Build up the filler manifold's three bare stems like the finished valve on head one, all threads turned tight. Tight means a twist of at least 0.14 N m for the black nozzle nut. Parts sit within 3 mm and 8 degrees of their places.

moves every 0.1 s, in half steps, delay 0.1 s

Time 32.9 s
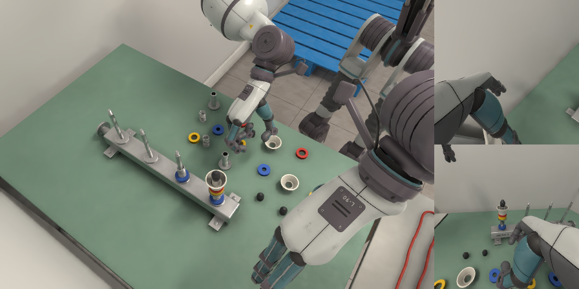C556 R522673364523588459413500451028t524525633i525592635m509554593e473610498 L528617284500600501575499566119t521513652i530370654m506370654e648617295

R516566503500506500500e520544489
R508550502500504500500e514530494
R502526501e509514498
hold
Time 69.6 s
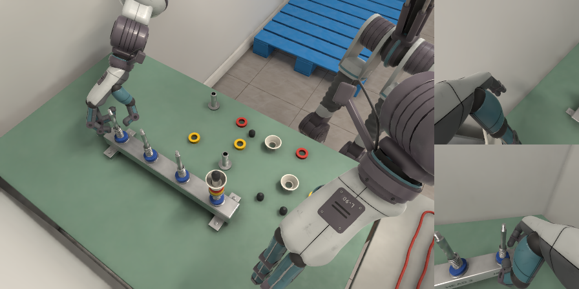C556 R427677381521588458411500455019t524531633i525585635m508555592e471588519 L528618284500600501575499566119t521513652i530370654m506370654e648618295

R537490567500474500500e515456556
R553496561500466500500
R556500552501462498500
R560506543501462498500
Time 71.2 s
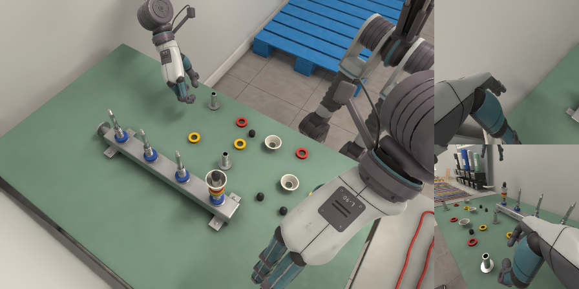C556 R478680418545589495489500401019t524531633i525585635m508554593e481582543 L528617284500600501575499566119t521513652i530370654m506370654e648617295

R521504508501496498500
hold
hold
R511502499
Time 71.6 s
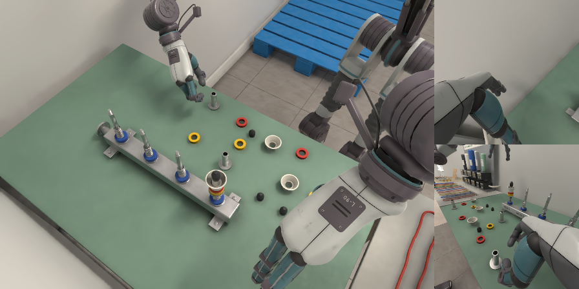C556 R484681420546589497493500400019t524531633i525585635m508554593e482582545 L528617284500600501575499566119t521513652i530370654m506370654e648617295

R526504497t500501500i500498500
R538514497t500505500i500495500
R541528495
R530544496i500495500
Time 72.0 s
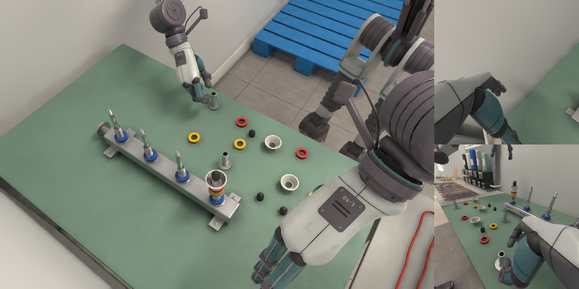C556 R490683419546589497493500400014t524533633i526582635m508554593e482582545 L528617284500600501575499566119t521513652i530370654m506370654e648617295

R513550498i500495500
R504546499t500501500i500495500
R502534501t500502500i500495500
R499518502t500498500i500495500e496502493
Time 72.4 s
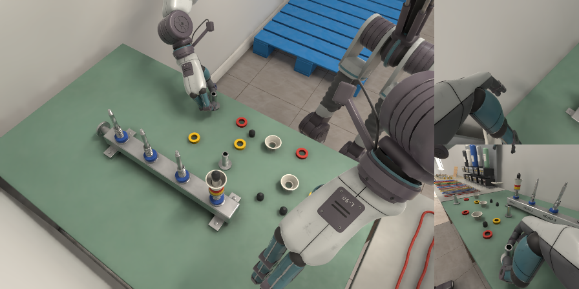C556 R493692419547588497494500400009t524536633i526576635m509554593e482587542 L528618284500600501575499566119t521513652i530370654m506370654e648617295

Ri500495500
Rt501500500i500499499
Rt501505499i501498498m500500498
Rt501507498i501496497m500499496
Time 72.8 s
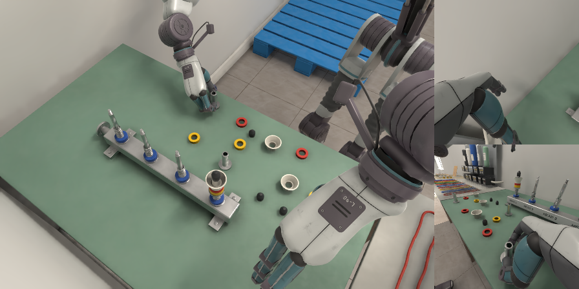C556 R493694419547588497493500400008t524535633i527572635m509554593e481587541 L528617284500600501575499566119t521513652i530370654m506370654e648617295

Rt500507497i501495497
Rt500507498i501493498m500500496
Rm500500496
Rm500500496
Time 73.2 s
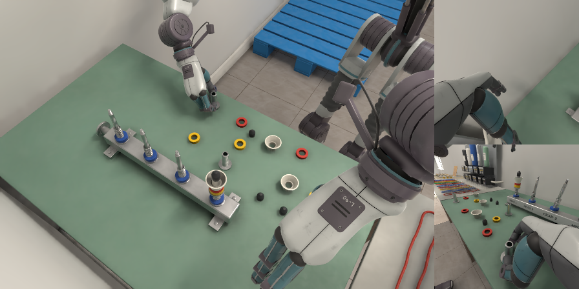C556 R493694419547588497493500400004t524538633i527572635m509554588e481587541 L528617284500600501575499566119t521513652i530370654m506370654e648617295

Ri501494497m500500496
R499500498m500500496
R495486496
R486468492m500500497
